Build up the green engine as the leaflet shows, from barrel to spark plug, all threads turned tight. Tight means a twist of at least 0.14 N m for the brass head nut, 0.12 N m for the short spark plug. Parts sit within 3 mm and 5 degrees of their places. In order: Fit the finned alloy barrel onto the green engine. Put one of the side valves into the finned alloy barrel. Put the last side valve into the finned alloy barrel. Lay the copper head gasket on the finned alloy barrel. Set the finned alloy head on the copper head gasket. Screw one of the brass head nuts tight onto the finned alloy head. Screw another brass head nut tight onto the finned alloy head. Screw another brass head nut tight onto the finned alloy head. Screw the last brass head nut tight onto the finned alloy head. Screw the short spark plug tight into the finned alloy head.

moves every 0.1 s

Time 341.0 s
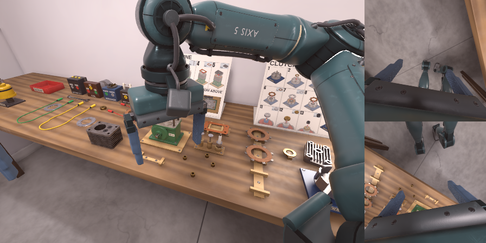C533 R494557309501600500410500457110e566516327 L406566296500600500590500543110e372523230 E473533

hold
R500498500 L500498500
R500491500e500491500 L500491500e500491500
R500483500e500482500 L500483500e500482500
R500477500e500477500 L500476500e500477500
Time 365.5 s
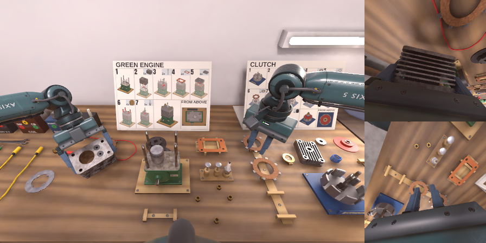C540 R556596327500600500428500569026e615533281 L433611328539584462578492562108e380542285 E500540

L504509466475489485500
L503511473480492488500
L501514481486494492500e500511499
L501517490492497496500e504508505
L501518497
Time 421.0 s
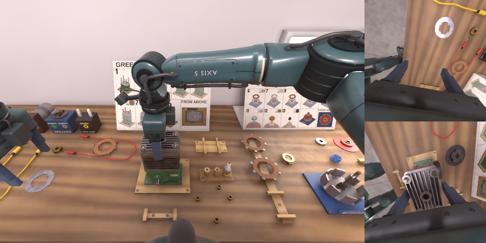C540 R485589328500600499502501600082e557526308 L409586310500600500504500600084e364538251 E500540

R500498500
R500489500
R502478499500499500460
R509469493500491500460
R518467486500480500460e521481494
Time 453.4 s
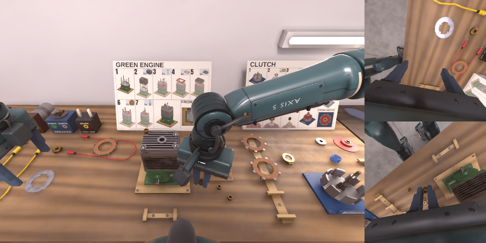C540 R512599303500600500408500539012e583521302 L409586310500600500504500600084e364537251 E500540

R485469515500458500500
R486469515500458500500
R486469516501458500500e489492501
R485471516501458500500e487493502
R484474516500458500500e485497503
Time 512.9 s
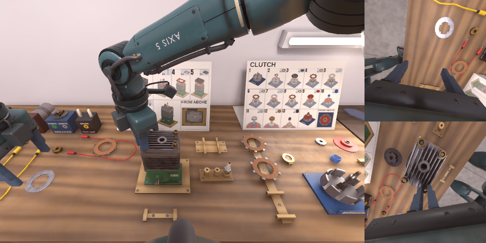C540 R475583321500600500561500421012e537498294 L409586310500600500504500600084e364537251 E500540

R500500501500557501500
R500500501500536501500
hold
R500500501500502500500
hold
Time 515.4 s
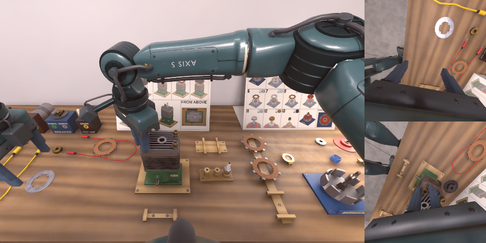C540 R475583322500600500423500564019e548521307 L409586310500600500504500600084e364537251 E500540

R500500500500439500500
R500500500500439499500e500505501
R500500500501438499500
R500500500501439500500
R500500500500443500489
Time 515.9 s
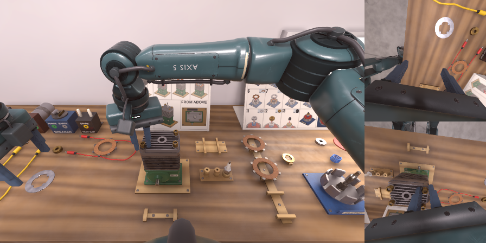C540 R475583322499600500408500460019e549525308 L409586310500600500504500600084e364537251 E500540

R500500500500465499500
R500501500500491499500
R500501500500523500500
R500501500500547501500
R500501500499559501495
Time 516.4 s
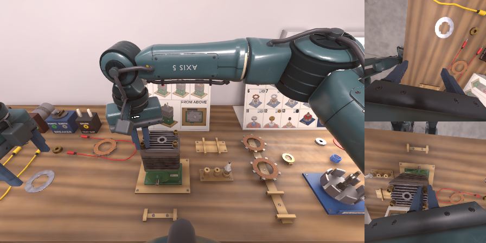C540 R475583322500600501401500483012e548525308 L409586310500600500504500600084e364537251 E500540

R500501500499561501500e500489497
R500501500500561500500
R500501500500561500500
R500501500500561501500
R500501500500561501500
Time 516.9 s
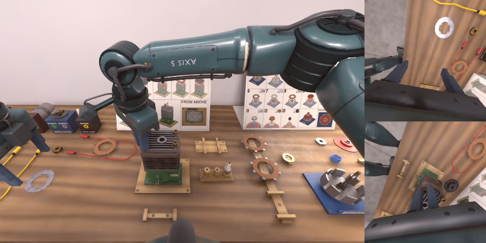C540 R475583322500600500433500575012e548520307 L409586310500600500504500600084e364537251 E500540

R500501500500561501500
R500501500500561501500
R500501500500561501500e498486495
R500501500500561501500
R500501500500561501500
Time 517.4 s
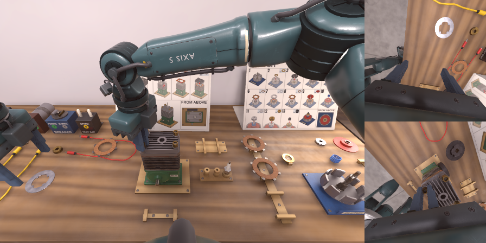C540 R475583322500600500538500593012e546514304 L409586311500600500504500600084e364537251 E500540

R500501500500561501500
R500501500500561501500
R500501500500561501500e494484491
R500501500500561501500
R500501500499562500500
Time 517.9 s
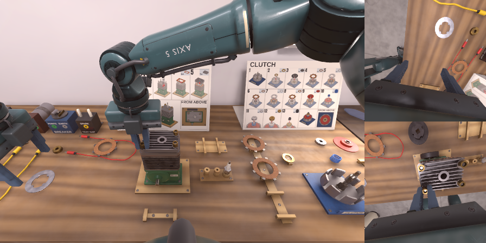C540 R475583322500600500600500494012e544507301 L409586310500600500504500600084e364538251 E500540

R500501500499561500500
R500500500500561501500
R500500500500561501500
R500500500500557501500
R500500500500536501500
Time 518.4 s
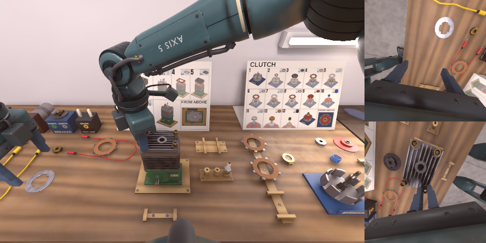C540 R475583321500600500544500410012e539500295 L409586310500600500504500600084e364537251 E500540

R500500500500514500500e496495495
hold
hold
R500500500500483500510
R500500500500465500507
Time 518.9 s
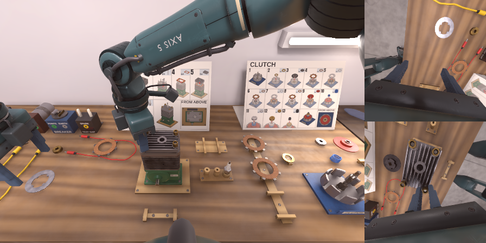C540 R475583321500600500554500416020e538499295 L409586310500600500504500600084e364537251 E500540

R500500500500451500500
R500500501501443499500
R500501500501440499500
R500500500500439500500
R500500500500439500500
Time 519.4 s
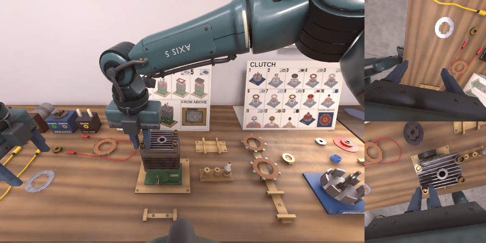C540 R475583321500600500600500505019e543506300 L409586310500600500504500600084e364537251 E500540

R500500501500439499500
R500500500501439499500
R500500500500439500500e505511506
R500501500500439500500
R500500500500439500500
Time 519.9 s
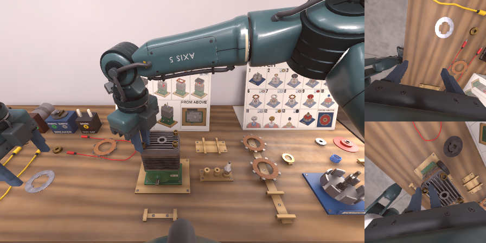C540 R475583322500600500539500592019e546514304 L409586310500600500504500600084e364537251 E500540

R500500499500439499500
R500500500501439499500
R500501500501439500500
R500501500500439500500
R500500500500439499500
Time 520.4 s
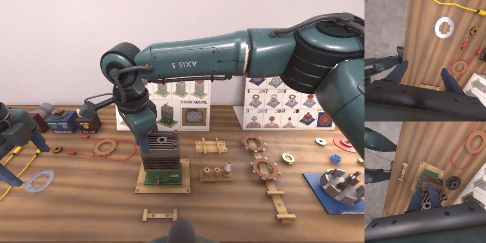C540 R475583322500600500434500575019e548521307 L409586310500600500504500600084e364537251 E500540

R500500500500439499500e501505501
R500500500500439500500
R500500500500439500500
R500500500500439499500
R500500500501439499500
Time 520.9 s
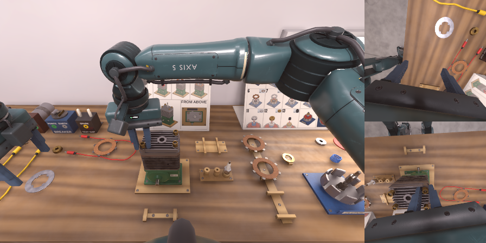C540 R475583322500600500401500484019e548525308 L409586310500600500504500600084e364537251 E500540

R500500500500439500500
R500500500500443500489
R500500500500465500500
R500500500500492500500
R500500500500523500500
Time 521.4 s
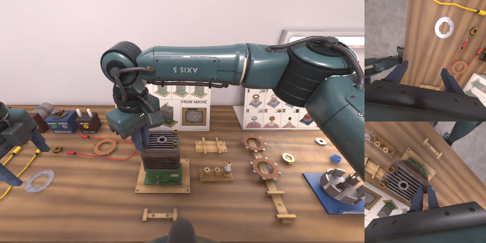C540 R475583322500600500434500424012e549528309 L409586310500600500504500600084e364537251 E500540

R500500500500547500500
R500500500500558500495e499490498
R500500500500560500500
R500500500500561500500
R500500500500561501500
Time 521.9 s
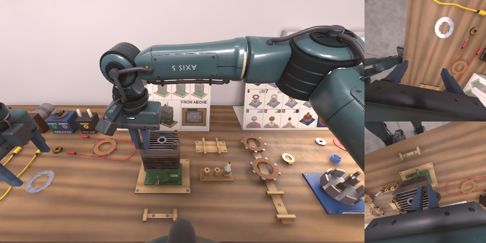C540 R475583322500600500402500520012e548524308 L409586310500600500504500600084e364537251 E500540

R500500500500562501500e500490497
R500500500500562501500
R500500500500561501500
R500500500500561501500
R500500500500561501500e498488496
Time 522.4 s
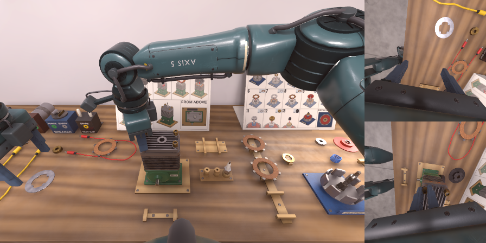C540 R475583322500600500466500594012e547519306 L409586310500600500504500600084e364537251 E500540

R500500500500561501500
R500500500500561501500
R500500500500561501500e497487494
R500500500500561501500
R500500500500561501500
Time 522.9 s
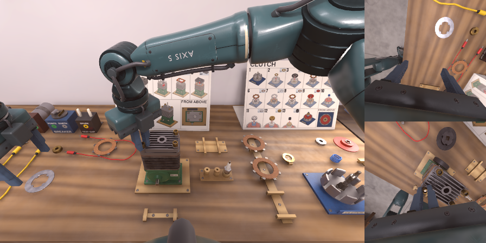C540 R475583321500600500577500563012e546512303 L409586310500600500504500600084e364537251 E500540

R500500500500561501500
R500500500500561501500e494484492
R500500500500561501500
R500500500500561501500
R500500500500561501500
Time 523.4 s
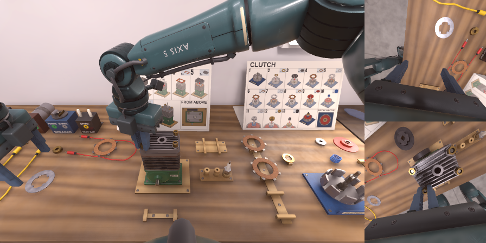C540 R475584321500600500590500457012e542505299 L409586310500600500504500600084e364537251 E500540

R500500500500557501500
R500500500500536501500
hold
hold
hold
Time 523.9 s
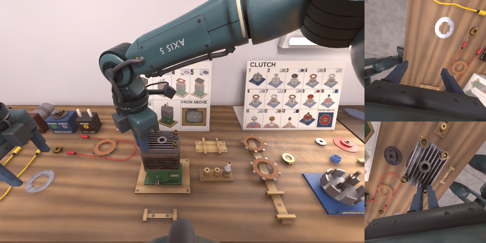C540 R475584321500600500565500424012e540502297 L409586310500600500504500600084e364537251 E500540

R500500500500492501510
R500500500500481500507
R500500500500463500500
R500500501501448500500
R500500501501441500500
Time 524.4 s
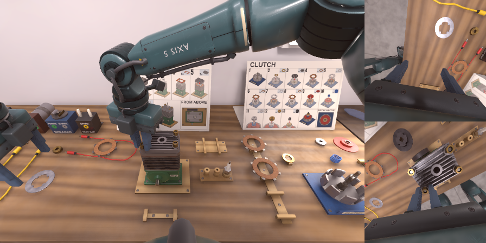C540 R475583322500600500597500474019e542505300 L409586310500600500504500600084e364537251 E500540

R500500500500439500500e506513508
R500500500500439500500
R500500500500439500500
R500501500500439499500
R500500500501439499500
